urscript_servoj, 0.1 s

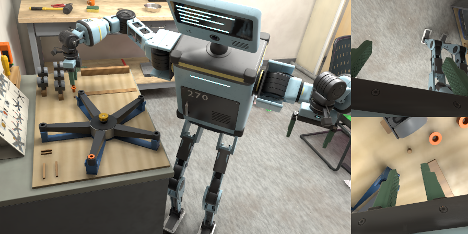R joints 100 128 -84 106 -83 84 46, 152 -672 117, -1 1 -100, -93 -37 0, 36. L joints 155 87 -96 129 -65 115 -132, 297 398 275, 0 0 -100, 0 -100 0, 110. Torso joints 430. Base. Camera 1276 240 930, -77 -25 -58, -37 92 9
servoj([1.7517, 2.2329, -1.4686, 1.8491, -1.4440, 1.4574, 0.8083]) # right
rq_move(173) # right
servoj([2.7017, 1.5196, -1.6702, 2.2585, -1.1263, 2.0049, -2.3037]) # left
rq_move(0) # left
set_torso([0.430])
set_base([0.000, 0.000, 0.0000])

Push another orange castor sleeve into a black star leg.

servoj([1.7526, 2.2653, -1.5170, 1.7512, -1.4403, 1.4286, 0.6290]) # right
servoj([2.7016, 1.5188, -1.6704, 2.2578, -1.1269, 2.0050, -2.3038]) # left
